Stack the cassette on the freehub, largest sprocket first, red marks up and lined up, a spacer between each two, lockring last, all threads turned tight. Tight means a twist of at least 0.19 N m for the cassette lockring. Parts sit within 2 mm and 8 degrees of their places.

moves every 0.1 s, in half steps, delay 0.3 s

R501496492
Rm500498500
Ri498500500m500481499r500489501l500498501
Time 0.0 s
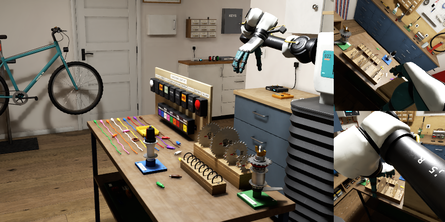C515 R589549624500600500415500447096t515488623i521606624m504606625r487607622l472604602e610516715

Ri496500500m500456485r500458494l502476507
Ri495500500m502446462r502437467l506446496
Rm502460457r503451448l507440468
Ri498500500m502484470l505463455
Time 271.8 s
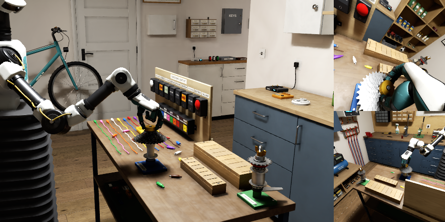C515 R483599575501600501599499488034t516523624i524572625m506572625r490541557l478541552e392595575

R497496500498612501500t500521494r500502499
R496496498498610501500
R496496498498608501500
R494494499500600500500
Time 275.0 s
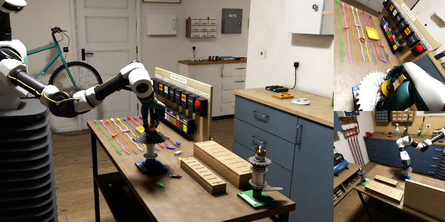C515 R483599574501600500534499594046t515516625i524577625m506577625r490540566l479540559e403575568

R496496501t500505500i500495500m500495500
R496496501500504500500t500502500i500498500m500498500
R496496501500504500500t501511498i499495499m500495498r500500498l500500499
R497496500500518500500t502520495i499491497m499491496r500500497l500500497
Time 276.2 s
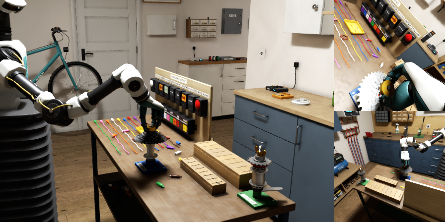C515 R483599575500600500572500569033t515523624i525571625m506572625r490540560l479540555e397583565

R497496500500610500500
R497496500500612500500
R497496500498612501500m500489497r499501499l500501499
R497496500498612501500
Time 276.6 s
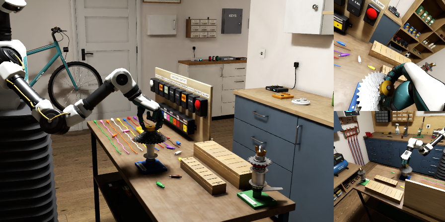C515 R483599575501600501600499501033t516523624i525571625m506572625r490541557l479541552e391594571

R496494498498610501500
R494494499498612501500r500502499
R494494499498610501500
R496494501500606500500
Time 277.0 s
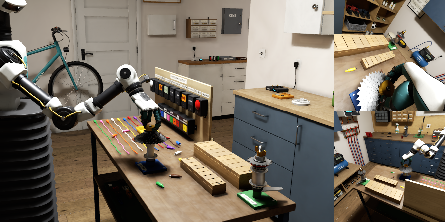C515 R483599575501600501573500431033t516522624i524571625m506571625r490542556l478542551e396595591

R494494499500592500500
R494494499499556498500t501521494i498489497m500490497
hold
R494494499500504500500
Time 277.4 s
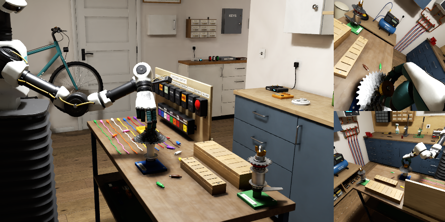C515 R483599575501600501508501400033t516522624i524571625m506571625r490543556l478542551e405583602

hold
hold
R494494499500502500500t503519495i498491498m499491497
R494494499500504500500t501509498i499496499m500496499
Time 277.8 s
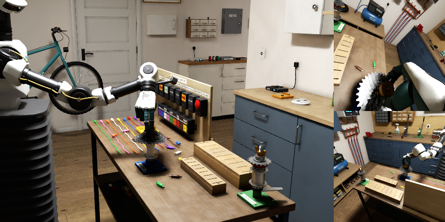C515 R483599575501600500491500400033t514522624i524570625m507571625r490543556l478542551e408577604

R494494499500502500500t500499500i500501500m500501500
R496494501502490499500t500498500i500503500m500503500
R496496501502458499500t500496500i500504500m500505500
R497498500500424500500t500496500i500505500m500505500r500499502l500499501
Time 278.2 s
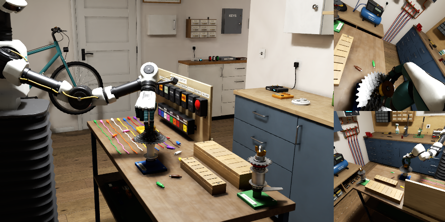C515 R483599574501600500489500401035t514521624i525571625m507571625r490543556l478542551e408576604

R497500500499402498500i499504500r500498506l501498505
R498498501499392498500t500499500r500499504l500499503
R498496501499392498500r500497504l501498505
R498496501499392498500r500498504l500499504
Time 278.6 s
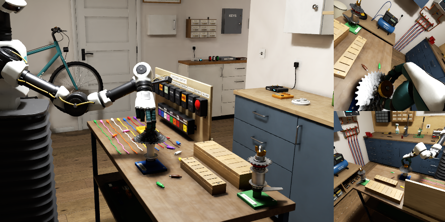C515 R483599574501600500523500403044t515517624i525576625m507576625r490543557l478541552e405583602

R498496501499390498500
R497496503500390500500
R497496503500390500500r500500502l501500501
R497496503500392500500t500504500i500497500m500497500r500501502l501500501
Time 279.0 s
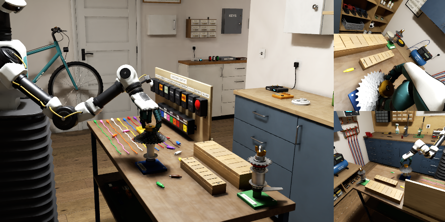C515 R483599574501600500583499444046t515516624i524577625m507577625r490540563l478539558e396595591

R497496500502426499500t500512500i500489500m500488500
R497494500502468499500t500512500i500489500
R497496503t501500500i500501500m499501500
R495496504501504502500t501511497i499496498m499497497r500500499l500500499
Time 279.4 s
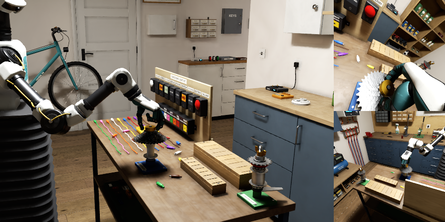C515 R483599574501600499599499514042t515518624i524575625m507575625r490540566l479539559e392594573

Rt502524492i498490497m499491495r500500497l500500497
R497496503500504500500t503531489i498484496m500485494
R498496501500504500500t504529490r500500497l501500497
R498496501500506500500t504530490i498481496m500483495r500500497
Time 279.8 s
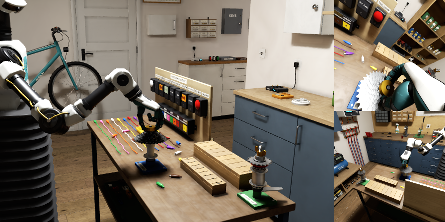C515 R483599574501600500598499520036t515522624i524574625m506573625r490540566l479539559e391593569

R498496501500524500500l501501498
R497496503500548500500t504531489r500500497l500500498
R497496503500566500500
R498496501500572500500t507531489i498483495r500501497l500500498
